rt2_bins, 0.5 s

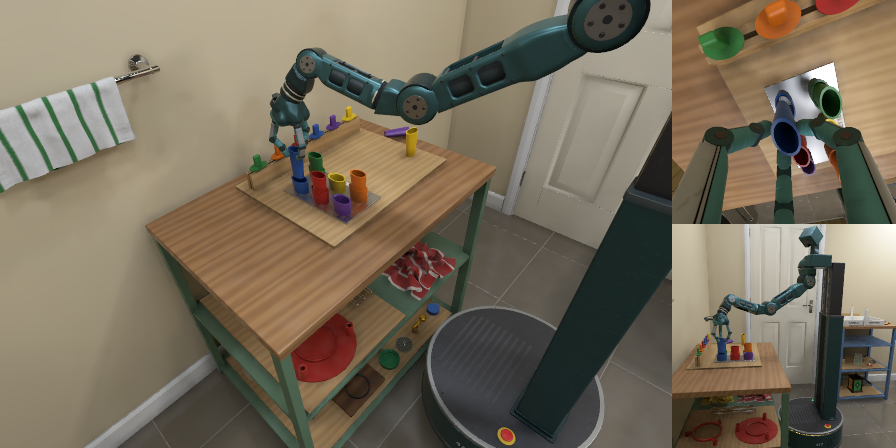R 649 236 148, 0 1 -100, -74 -67 0, 31, tips 0 -23 152, 22 13 153, -21 12 152. Base. Camera -109 806 679, 56 -52 -65, -71 -70 -6

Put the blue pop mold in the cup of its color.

0 127 129 107 122 130 132 226 128 128 128 128 128 128 128 129 128 128 128 128
